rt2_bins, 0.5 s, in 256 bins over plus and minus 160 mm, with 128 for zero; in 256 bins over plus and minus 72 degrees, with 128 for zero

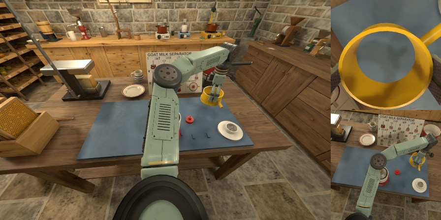R 762 -344 113, 1 -1 -100, -93 37 -1, 115. Base. Head -5 45. Camera 237 -7 529, 70 -6 -71, -9 -100 0

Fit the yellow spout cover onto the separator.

0 88 190 179 128 128 164 30 128 128 128 128 128
